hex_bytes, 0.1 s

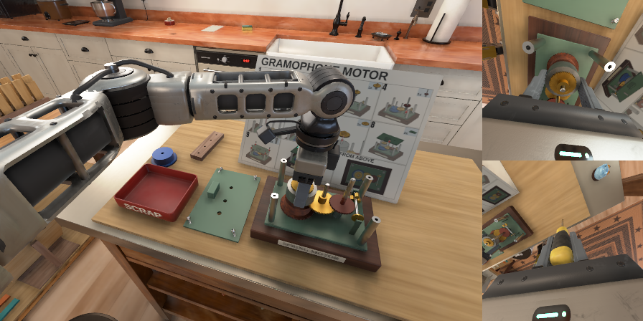R 461 132 146, 2 100 1, 84 -1 -54, 29. L 125 349 313, 0 100 0, 30 0 95, 60. Base. Head 18 41. Camera 456, 0 66 76, 100 0 0

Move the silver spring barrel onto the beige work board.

800800800800800800D3F8087FC7198008008008CE800800800800800
